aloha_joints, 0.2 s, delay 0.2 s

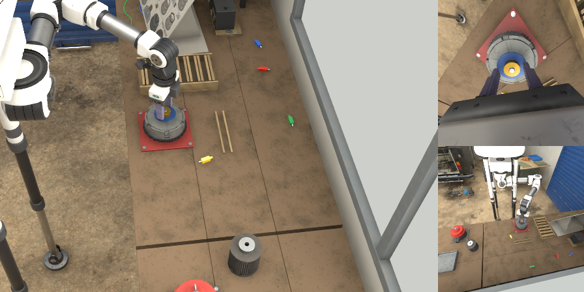R joints -95 93 94 127 90 85 170, 569 198 901, 1 -1 -100, 38 93 0, 50. Torso joints 659. Base. Camera 627 -1051 2274, 6 63 -78, 100 -2 6
[-1.652, 1.624, 1.639, 2.219, 1.568, 1.477, 2.961, 0.45, 0.659, 0.000, 0.000, 0.000]

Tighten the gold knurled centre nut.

[-1.722, 1.709, 1.448, 2.273, 1.386, 1.568, 2.966, 0.72, 0.655, 0.000, 0.000, 0.000]
